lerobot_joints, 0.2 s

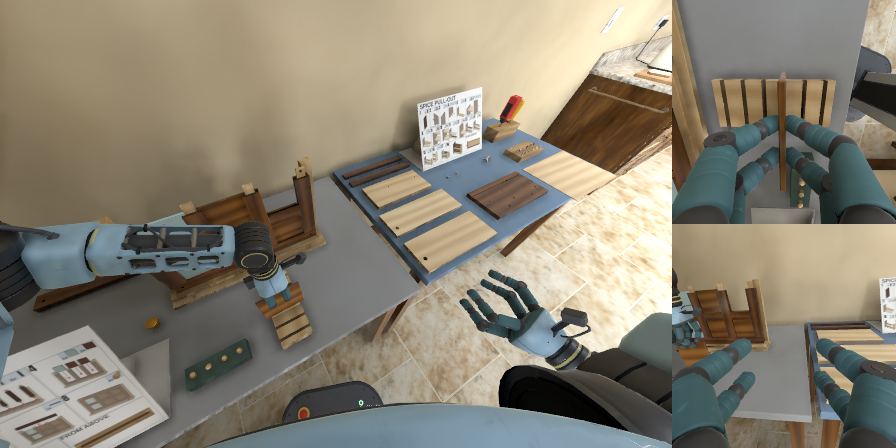R joints -44 120 -57 130 -102 -95 -107, 271 -341 1020, 89 44 -9, 44 -90 -7, 60, tips 19 -38 131, 19 38 131, -19 38 131, -19 -38 131. L joints 89 36 -113 115 79 -69 101, 380 98 907, 0 0 -100, -94 -34 0, 0, tips 19 6 130, 19 -10 130, -19 -9 131, -19 7 131. Torso joints 769. Base. Camera 129 -13 1465, 63 -10 -77, -16 -99 0
{"right_j1.pos": -44.4, "right_j2.pos": 119.8, "right_j3.pos": -56.5, "right_j4.pos": 130.3, "right_j5.pos": -102.3, "right_j6.pos": -94.8, "right_j7.pos": -107.2, "right_grip.pos": 54, "right_thumb_x.pos": 19.0, "right_thumb_y.pos": -38.1, "right_thumb_z.pos": 130.7, "right_index_x.pos": 18.6, "right_index_y.pos": 38.0, "right_index_z.pos": 130.9, "right_middle_x.pos": -18.6, "right_middle_y.pos": 38.4, "right_middle_z.pos": 131.1, "right_ring_x.pos": -18.6, "right_ring_y.pos": -38.1, "right_ring_z.pos": 130.9, "left_j1.pos": 88.7, "left_j2.pos": 35.7, "left_j3.pos": -112.8, "left_j4.pos": 114.7, "left_j5.pos": 78.5, "left_j6.pos": -68.9, "left_j7.pos": 101.0, "left_grip.pos": 0, "left_thumb_x.pos": 18.8, "left_thumb_y.pos": 6.1, "left_thumb_z.pos": 129.6, "left_index_x.pos": 18.6, "left_index_y.pos": -9.6, "left_index_z.pos": 130.1, "left_middle_x.pos": -18.6, "left_middle_y.pos": -9.0, "left_middle_z.pos": 130.6, "left_ring_x.pos": -18.6, "left_ring_y.pos": 6.7, "left_ring_z.pos": 130.7, "t1.pos": 769.0, "forward.pos": 0.0, "left.pos": 0.0, "turn_left.pos": 0.0}

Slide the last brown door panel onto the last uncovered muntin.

{"right_j1.pos": -44.5, "right_j2.pos": 119.5, "right_j3.pos": -56.4, "right_j4.pos": 130.1, "right_j5.pos": -102.3, "right_j6.pos": -94.6, "right_j7.pos": -107.2, "right_grip.pos": 54, "right_thumb_x.pos": 18.9, "right_thumb_y.pos": -38.7, "right_thumb_z.pos": 131.4, "right_index_x.pos": 18.6, "right_index_y.pos": 38.1, "right_index_z.pos": 130.9, "right_middle_x.pos": -18.6, "right_middle_y.pos": 39.1, "right_middle_z.pos": 131.0, "right_ring_x.pos": -18.6, "right_ring_y.pos": -38.8, "right_ring_z.pos": 130.8, "left_j1.pos": 94.3, "left_j2.pos": 38.2, "left_j3.pos": -108.5, "left_j4.pos": 118.4, "left_j5.pos": 85.3, "left_j6.pos": -74.3, "left_j7.pos": 100.0, "left_grip.pos": 0, "left_thumb_x.pos": 18.8, "left_thumb_y.pos": -17.9, "left_thumb_z.pos": 114.6, "left_index_x.pos": 18.6, "left_index_y.pos": 26.3, "left_index_z.pos": 102.9, "left_middle_x.pos": -18.6, "left_middle_y.pos": 28.7, "left_middle_z.pos": 101.2, "left_ring_x.pos": -18.6, "left_ring_y.pos": -30.1, "left_ring_z.pos": 101.5, "t1.pos": 770.2, "forward.pos": 0.0, "left.pos": 0.0, "turn_left.pos": 0.0}
